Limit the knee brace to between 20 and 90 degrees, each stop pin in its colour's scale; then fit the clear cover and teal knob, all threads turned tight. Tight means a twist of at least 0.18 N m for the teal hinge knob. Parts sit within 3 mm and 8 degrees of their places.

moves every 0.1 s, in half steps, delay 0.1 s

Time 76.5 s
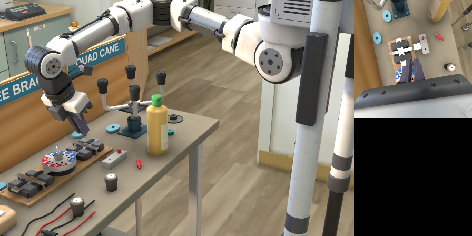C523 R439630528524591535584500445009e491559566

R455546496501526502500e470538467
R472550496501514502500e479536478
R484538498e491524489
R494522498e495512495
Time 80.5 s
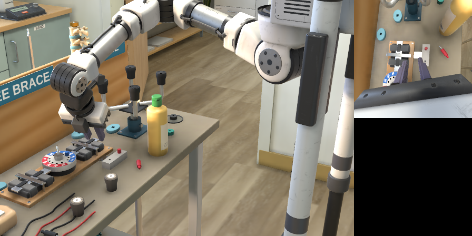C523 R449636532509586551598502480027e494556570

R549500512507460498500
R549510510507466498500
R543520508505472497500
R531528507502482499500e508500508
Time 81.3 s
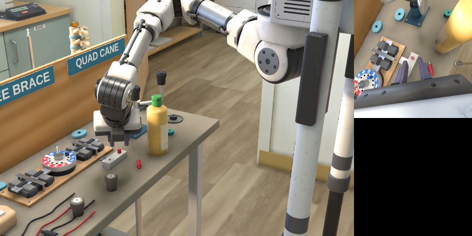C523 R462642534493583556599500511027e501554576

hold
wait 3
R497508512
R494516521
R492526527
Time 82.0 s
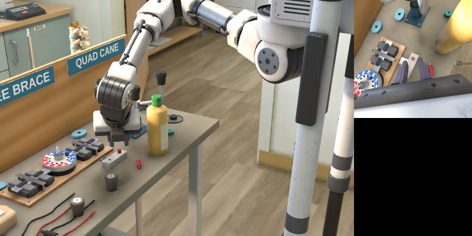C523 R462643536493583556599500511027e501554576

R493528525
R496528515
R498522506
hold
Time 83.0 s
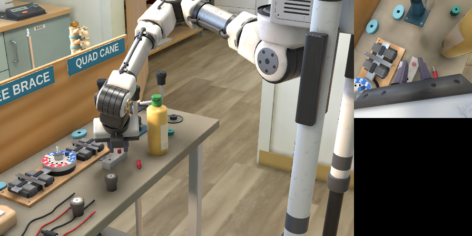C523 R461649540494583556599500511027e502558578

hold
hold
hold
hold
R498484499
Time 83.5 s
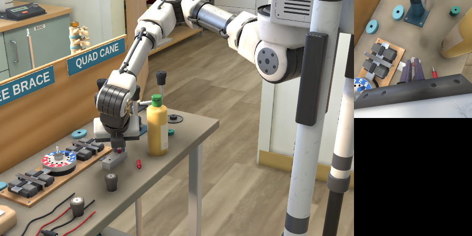C523 R461649540494583556599500511009e502558578

R498466499
R498450499e513464499
R500444500500500500500e515458498
R497436497500508500500
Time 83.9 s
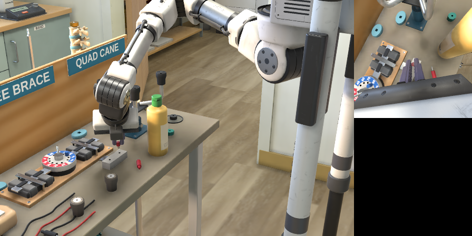C523 R461642540493583556599500511009e503554578

R489428495500516500500
R473424486501528498500
R455430475501534498500e469480462
R432454460500538500500e445498443
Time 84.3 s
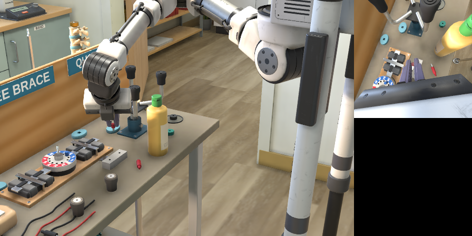C523 R457627538502583556600500498009e504547577

R414480451502540501500e429518428
R405498446502540501500e421536418
R404504444502538501500e425536410
R405516446499534502500e433526400
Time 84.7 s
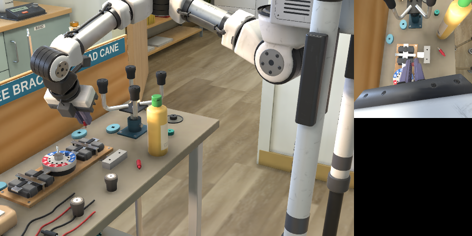C523 R440623528517583553595499470009e491550563

R412532450499532502500e441532400
R432556462501522502500e454548421
R455570475501512502500e467556447
R476564489e482546474
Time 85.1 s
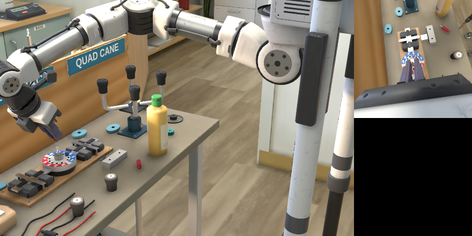C523 R425631519527583549588499452009e479557544

R488544497499502502500e493528490
R498524499
hold
hold
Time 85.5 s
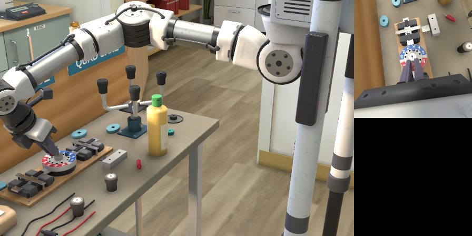C523 R423639518527583549587500451009e476564540

R499500502
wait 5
R498506499
R499512498
R499516498
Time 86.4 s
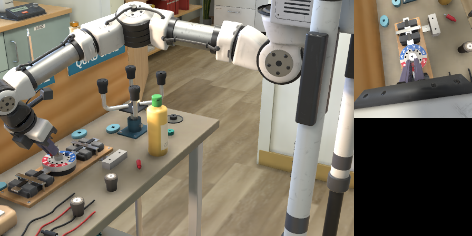C523 R422639518527583549587500451009e476565540

R500516500
R500516500
R500514500
R500512500
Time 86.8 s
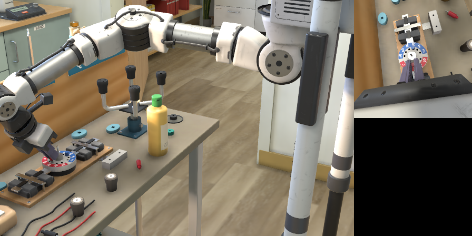C523 R422642518527583549587500451009e476567540

R500510500
hold
hold
hold
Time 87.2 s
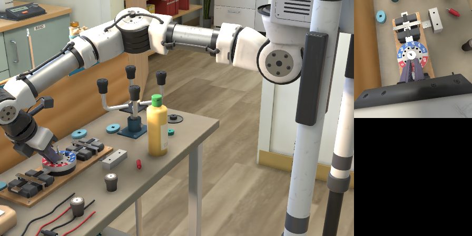C523 R422644518527583549587500451009e476568540

hold
R500502500500500500510
hold
hold
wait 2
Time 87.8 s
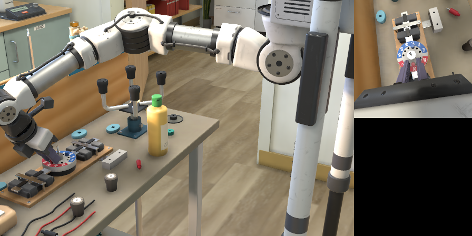C523 R422644518527583549587500451019e476568540

hold
R500486500
R500470500500500500512
R500450500500498500500e505468504
R503438505500494500500e508458508
R507432512498484499500e518446524
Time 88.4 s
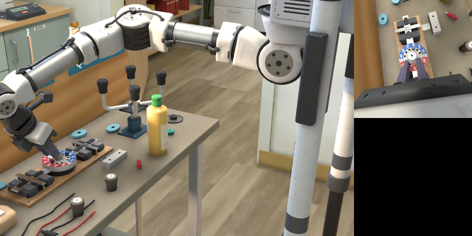C523 R422639518527583549587500451019e476565540

R512434518496476501500
R514442518496472501500
R514452516496476501500
R509466511498482499500
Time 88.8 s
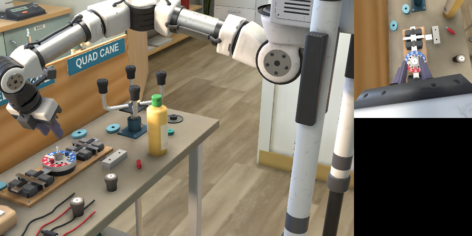C523 R424626520519584551593500464031e481555547

R506476508498488499500
hold
hold
hold
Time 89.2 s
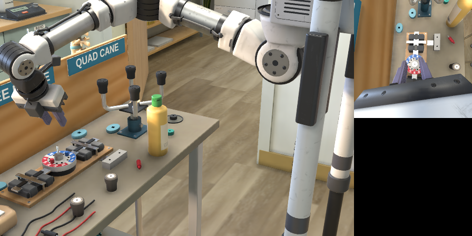C523 R426621522514585551596500474031e484550551

hold
hold
B496501500
B484501500
B467500500
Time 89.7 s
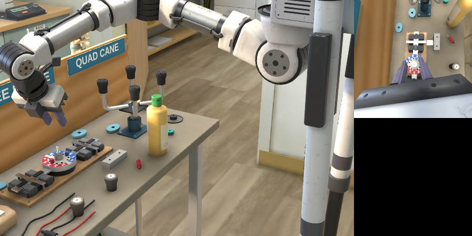C523 R426621522515585551596500473031e484550550

B453500500
B448500500
R500498500 B452500500
B464500500
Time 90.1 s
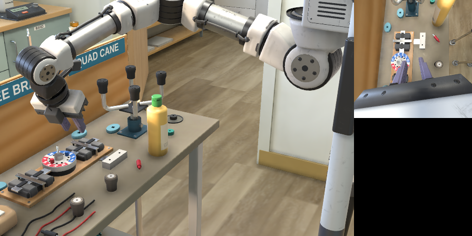C523 R442620511514585551596500473031e497550541

B481500500
R498502501500500500500
hold
hold
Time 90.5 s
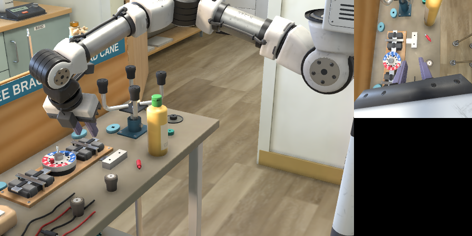C523 R447621507514585551596500473031e505550535

hold
hold
hold
R509494513500496500500
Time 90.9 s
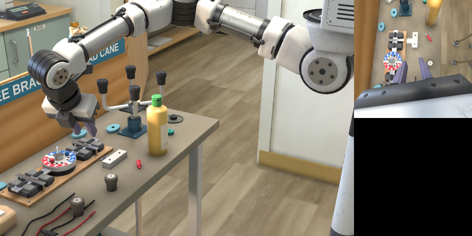C523 R447621507514585551596500473031e505550536

R520482524500490500500
R535468545502484501500
R548462559502478501514e559450562
R559456573502474501500e576446576
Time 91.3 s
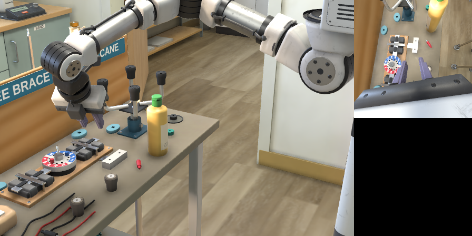C523 R452616514510584553598500481031e509547541

R563454578500470500500e585468588
R565454581500470500500e595476589
R567458581502470501500e602490589
R568460582502468501500e609498585
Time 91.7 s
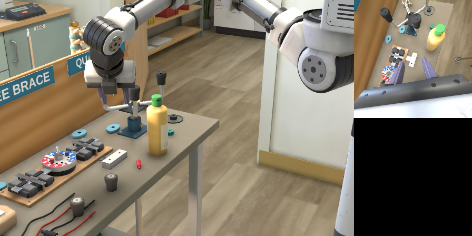C523 R465607529498584554600501502045e526539558

R570466582502468501500e619504579
R572476583502468501500e627524579
R572484583502466501500e636530570
R574494583502464501500
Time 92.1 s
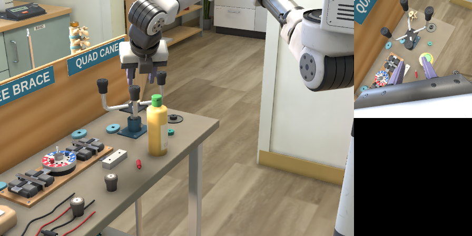C523 R479601545484583553597502525045e550540574

R575504581502464501500
R573518579502464501500
R571532578502464501500e667544514
R566546575502462501500
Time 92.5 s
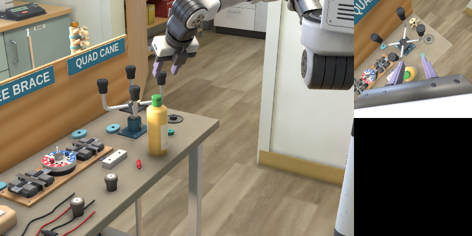C523 R494603562471582549587502549045e582547584

R561556571502462501500
R551568568502462501500
R544578566502462501500
R532586565502464501500e594560470
